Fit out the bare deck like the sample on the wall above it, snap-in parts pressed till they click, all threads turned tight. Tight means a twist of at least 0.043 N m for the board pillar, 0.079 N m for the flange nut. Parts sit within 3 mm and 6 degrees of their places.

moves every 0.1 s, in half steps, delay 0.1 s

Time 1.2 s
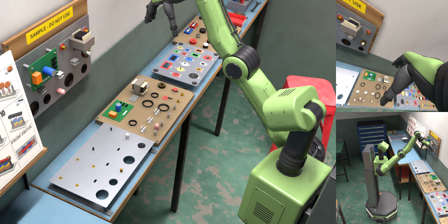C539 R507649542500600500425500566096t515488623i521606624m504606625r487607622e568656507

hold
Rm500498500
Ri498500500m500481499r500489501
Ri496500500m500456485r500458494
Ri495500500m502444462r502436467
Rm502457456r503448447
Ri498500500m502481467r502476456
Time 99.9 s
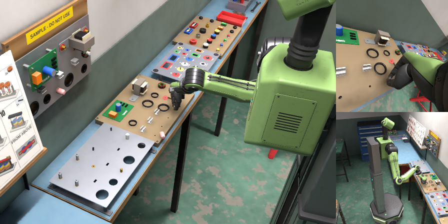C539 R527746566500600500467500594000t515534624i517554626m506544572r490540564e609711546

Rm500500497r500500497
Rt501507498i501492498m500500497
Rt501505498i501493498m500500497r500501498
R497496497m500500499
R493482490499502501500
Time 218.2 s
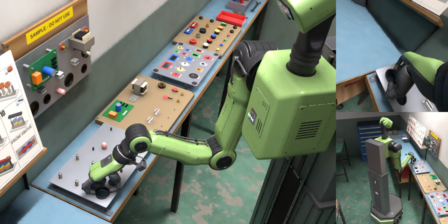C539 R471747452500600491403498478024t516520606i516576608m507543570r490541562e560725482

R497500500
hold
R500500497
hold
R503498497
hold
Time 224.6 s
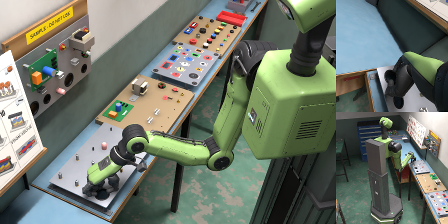C539 R470748452500600500406500465015t517526607i517569608m506543575r490540566e558725481

hold
R501502499
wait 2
R500504500
Ri500500501
R500500500t499495500i499505501
R500482506
R499464513503502500500i499506500
R496462524503504500500i500501499
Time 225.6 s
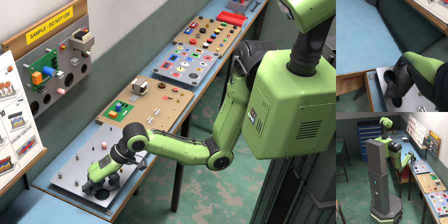C539 R470745452500600500406500466022t517522607i516574609m506543575r490540566e558725481

R497474531504506501500i500499499
R497488523
R500498508500502500500
hold
hold
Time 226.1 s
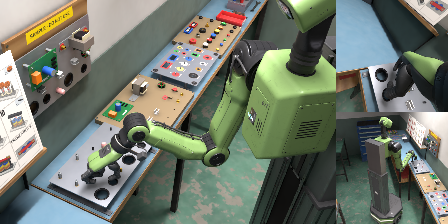C539 R470740457499600502405500469023t516521607i516574608m506543575r490540566e555724484

R500500500500500500500
B500500493
B500500481
R499500501 B500500467
B500500455
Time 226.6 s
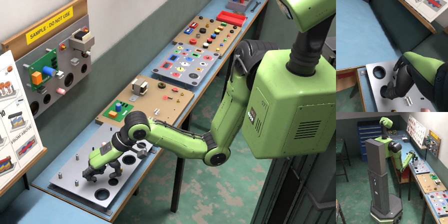C539 R470740462500600502404500473023t516521607i516574608m506543575r490540566e556724485

B500500444
R501500501 B500500436
B500500430
B500500427
B500500426
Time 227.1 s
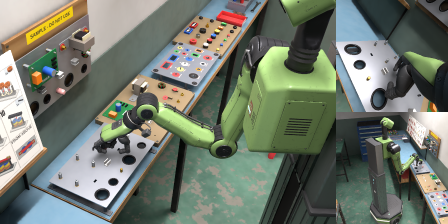C539 R476740492500600502400500496023t516521607i516574608m506543575r490540566e564724495

B500500428
B500500431
B500500437
B500500446
B500500458
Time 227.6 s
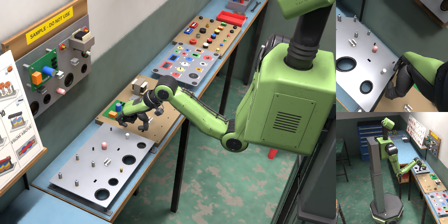C539 R490740523501600502402500522023t516521607i516574608m506543575r490540566e576724503

B500500470
R499500499 B500500482
hold
hold
hold
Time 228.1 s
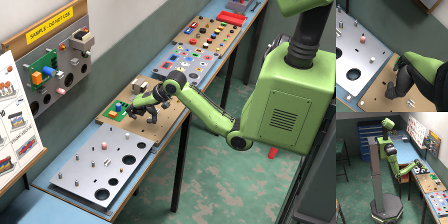C539 R496741532501600502404500530023t516521607i516574608m506543575r490540566e581724505

hold
R500500500
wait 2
R509500517500506500500t501505500i501495500
R521500535503514500500
R531504551504518499500i501495500
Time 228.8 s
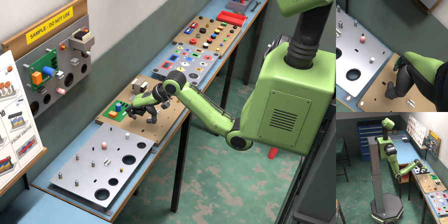C539 R496741533501600502405500531022t517521607i517573608m506543575r490540566e581724506

R534508559506518497500t500504498i500496498m500500498r500500499
R527512549508510497500t500499500i500499500m501500500r500500501
R519514532508502497500t500501499i501496499m500500499r500500499
R510510516t500507498i501491497m500500497r500500497
Rt500500501i500501501m500500501r500500501
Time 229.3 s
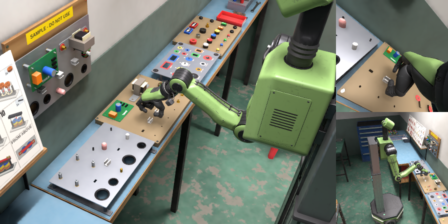C539 R504743546503600508409500542014t517526606i518567607m506543574r490540566e589724516

Rt500498501m500500501r500500501
Ri499506502r500500502
hold
hold
hold
R499520499
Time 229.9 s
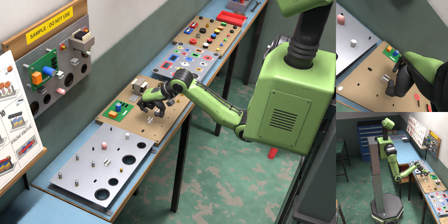C539 R504743546504600509409500542015t517526606i517568608m506543574r490540566e590724516

R497538494497500500500
R497540494
R499530499499500501500
R500516500
hold
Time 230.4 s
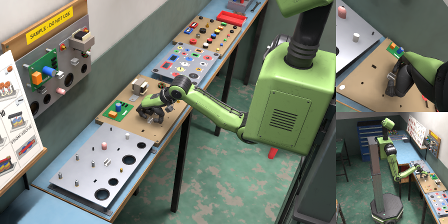C539 R504751546503600507409500541015t517526606i517568608m506543574r490540566e592725514

hold
Rt500504500i500496500
Rt500505500i500495500
hold
Ri500495500
Ri501495500
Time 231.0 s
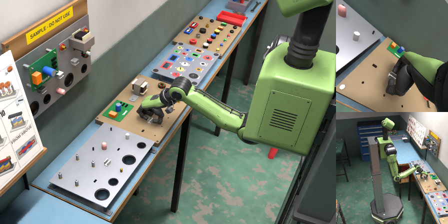C539 R504752546503600507409500542009t517530606i518564608m506543574r490540566e592725514

Rt500501500i501495500
Rt500502500i501495500
Rt500503500i500495500
Ri499500500
Rt501506497i501494496m500500499r500500499
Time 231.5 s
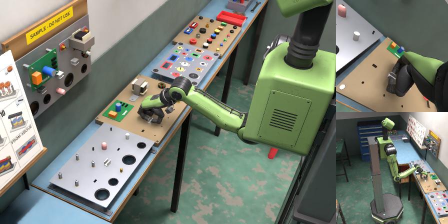C539 R504752546503600507409500542004t517532607i519558608m506543574r490540566e592725514

Rt502513493i503487492m500500497r500500497
R500502500t502517490i504482488
Rm500500497r500500497
Rt502519489i504481488m500500497r500500497
Rm500500497
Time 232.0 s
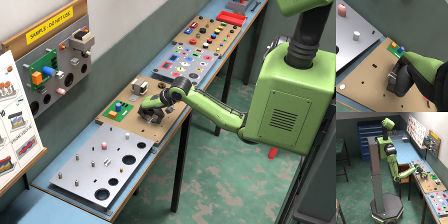C539 R504752546503600507409500541002t518533606i518558608m506543571r490540563e592725514

Rm500500497r500500497
Rm500500497r500501497
R503498500500502500500
R509482506499506499500i504481487m500500497r500501497
R521464515497514497500
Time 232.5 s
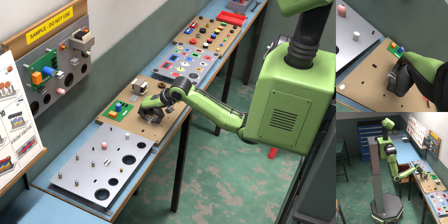C539 R504751546503600507409500542002t518534607i519558609m506543566r490541558e592725514

R548454537494534497500
R570454558493552496500m500501498r500501499
R578460566494558494500
R572462563497558494500
R558468549500548497500
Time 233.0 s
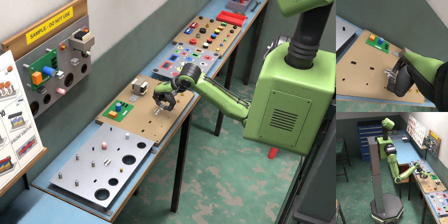C539 R518741556507600500429505570002t518534607i518558609m506544563r490542556e598722528

R541476535501534499500
R521488518501518499500
R507496507
hold
hold
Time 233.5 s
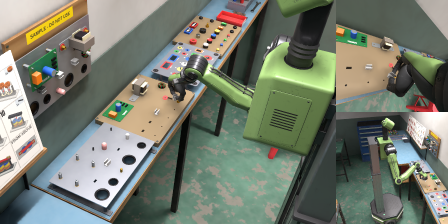C539 R527736564508600498451506587002t518534607i518558609m506544563r490543556e603718537

hold
B500500505
B500500513
B500500522
B500500531
R499500499 B500500540
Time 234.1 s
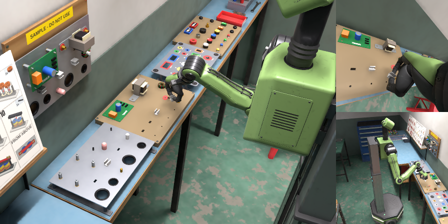C539 R524736561508600499447506585002t518534607i518558609m506544563r490543556e600718537

B500500547
B500500554
R499500499 B500500561
R499500499500498500500 B500500566
B500500571
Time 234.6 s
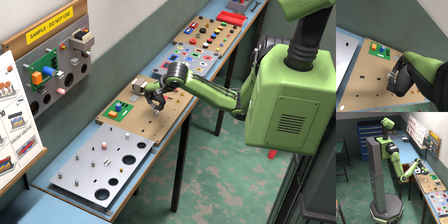C539 R505736545508600500432506573002t518534607i518558609m506544563r490543556e584718535

B500500575
B500500578
B500500580
B500500581
Rt500518489i504480486m500501500r500501500 B500500580
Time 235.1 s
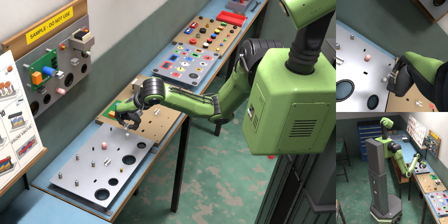C539 R483736514508600503414506550002t518534607i518558609m506544563r490543556e561718527

B500500579
B500500578
B500500574
B500500569
B500500564
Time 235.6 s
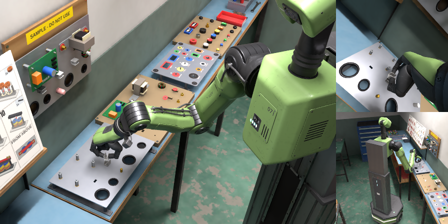C539 R470736476507600505403506523003t516534607i519558609m506545563r490543556e542718512

B500500558
B500500551
B500500544
B500500536
B500500528
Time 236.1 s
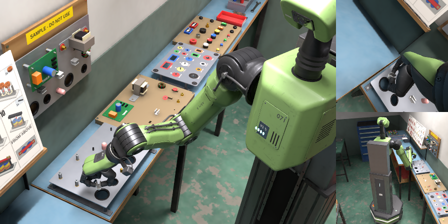C539 R468736448506600506400506502003t516534607i519558609m506545563r490543556e531718498

B500500519
R501500501 B500500510
R500500503500502500500
hold
hold
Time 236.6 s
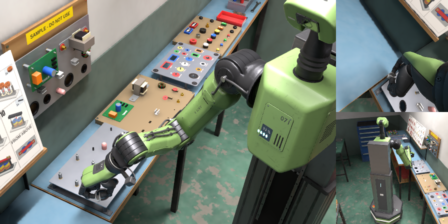C539 R469736439505600507400506496003t516534607i519558609m506545563r490543556e528718494

hold
R496500516497516500500
R490500535496534501500
R488500555493552501500
R485502567494562503500t503518490i504480485
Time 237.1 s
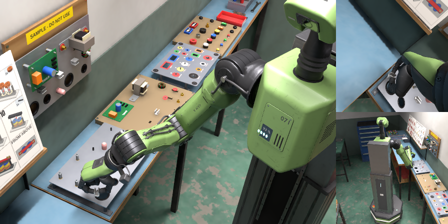C539 R468736445506600503401505513003t516534607i519558609m506545563r490543556e527716497

R483512576499556507500
R482522578503540508500
R486534565510512507500
R489536545513488501500
R494522523510488499500
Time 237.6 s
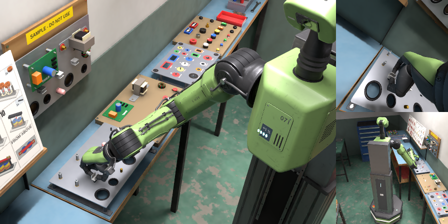C539 R464742463501600504411499545003t517534607i518558609m506545563r490543556e525710511

hold
R500500500500498500500
hold
hold
hold
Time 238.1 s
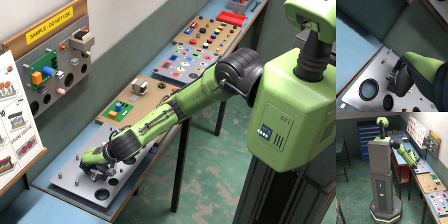C539 R463744465501600507409498541003t517534607i518558609m506545563r490543556e526708514

hold
R501502499
R500506500499502499500
R500506500
R500504500
R500504500
R500506500
